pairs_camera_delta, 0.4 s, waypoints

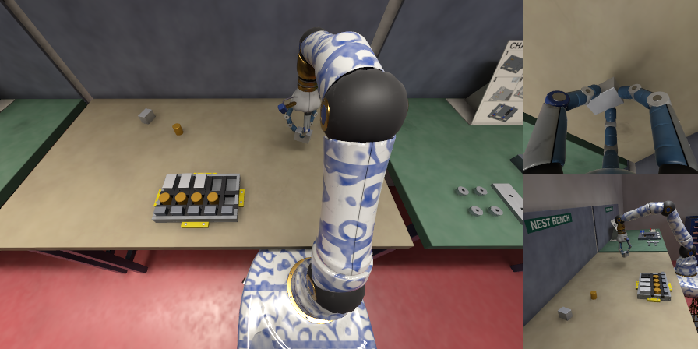R 134 -156 664, 3 63 78, -9 -78 63, 31, tips 0 -25 146, 18 10 145, -21 12 146. Base. Head 0 55. Camera 1416, 0 -57 -82

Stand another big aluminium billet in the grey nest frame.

position x=-119 y=+55 z=-40 rotation rx=-3.0 ry=+16.2 rz=+23.9 grip=-15 thumb thumb_x=+0 thumb_y=+10 thumb_z=-4 index index_x=-8 index_y=-4 index_z=-4 middle middle_x=+11 middle_y=-11 middle_z=-6 | base forward=+0 left=+0 turn_left=+0.0 | head pan=-0.1 tilt=-0.1
